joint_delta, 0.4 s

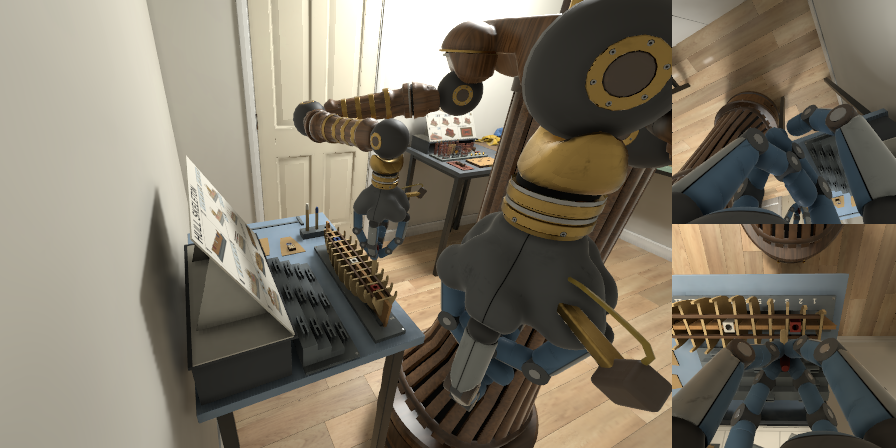R joints 33 78 -93 134 80 -97 56, 438 -33 196, -1 -2 -100, 71 71 -2, 7, tips 0 -12 179, 13 0 179, 0 15 180, -13 0 178. L joints 73 94 -79 115 98 -99 -117, 581 412 356, -1 0 -100, 94 35 -1, 6, tips 0 18 169, -25 0 113, -1 -7 177, 15 0 151. Torso joints 381. Base. Camera 812 545 645, -36 -80 -49, -92 39 4

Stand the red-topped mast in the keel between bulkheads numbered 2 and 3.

R474493488482482512509493t500509495i489501494m500485492r511501493 L500500500501500500501499t500499498i499500501m500499499r502500498 B500500500
